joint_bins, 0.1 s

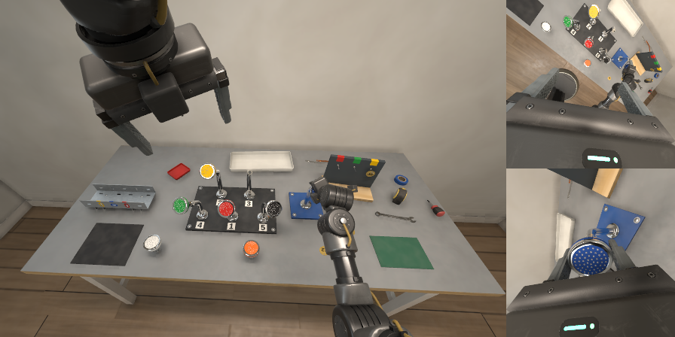R joints 18 -5 -4 93 14 -65 50, 660 -221 203, 71 0 -71, -62 -49 -62, 64. L joints 157 19 -100 127 -66 36 -129, 377 111 670, 38 0 -93, 44 -88 18, 110. Torso joints 939. Base. Head 3 45. Camera 132 3 838, 71 3 -70, 5 -100 0

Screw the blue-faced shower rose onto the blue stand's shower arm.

128 128 128 128 128 128 128 196 128 128 128 128 128 128 128 255 128 128 128 128 128 128
